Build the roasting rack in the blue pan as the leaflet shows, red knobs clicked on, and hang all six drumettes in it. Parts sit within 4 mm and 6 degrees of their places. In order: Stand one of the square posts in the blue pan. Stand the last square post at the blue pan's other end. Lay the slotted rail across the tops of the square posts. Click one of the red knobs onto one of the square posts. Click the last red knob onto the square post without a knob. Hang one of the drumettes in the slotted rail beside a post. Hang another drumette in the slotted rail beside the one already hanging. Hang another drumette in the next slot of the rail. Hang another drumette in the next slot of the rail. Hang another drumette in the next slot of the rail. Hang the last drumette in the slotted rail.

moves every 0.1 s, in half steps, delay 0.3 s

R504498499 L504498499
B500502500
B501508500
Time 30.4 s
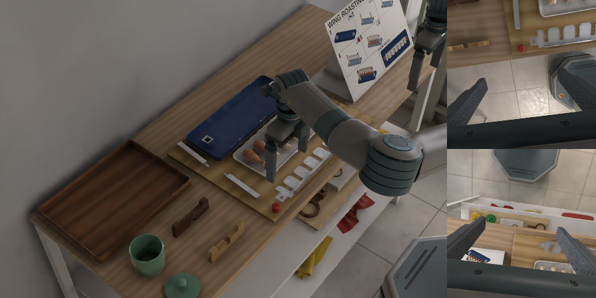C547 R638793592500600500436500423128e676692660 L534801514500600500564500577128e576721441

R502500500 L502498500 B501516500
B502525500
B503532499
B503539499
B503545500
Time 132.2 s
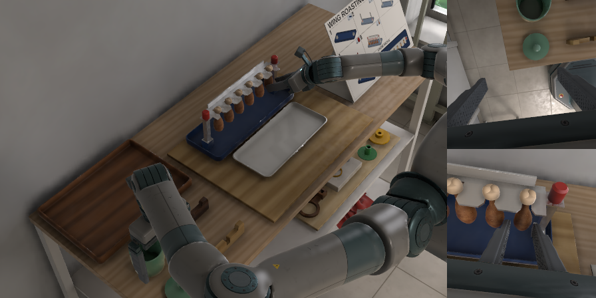C547 R534834635441563550565501576040e658798617 L459801441500600500565500576128e501721368

R552446459
R536460471
hold
hold
hold
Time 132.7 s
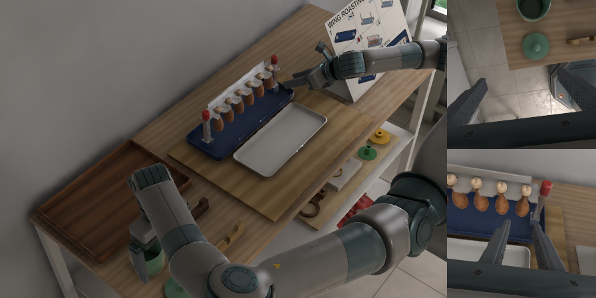C547 R546821625440563550565500576040e665792619 L460801441500600500565500576128e501721368

hold
hold
R504498499
hold
hold
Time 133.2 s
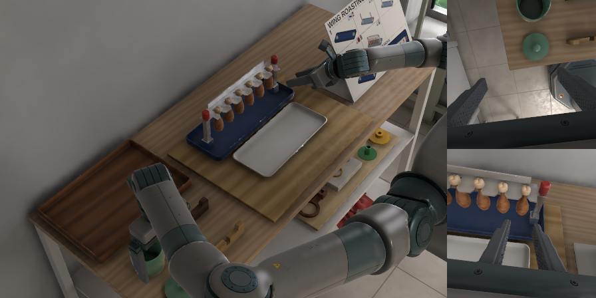C547 R547820625441563550565501576040e666792620 L459801441500600500565500576128e501721368

hold
hold
hold
hold
hold
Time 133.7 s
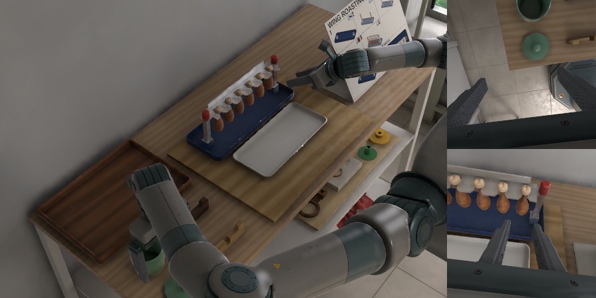C547 R547820625441563550565501576040e666792620 L460801441500600500565500576128e501721368

done
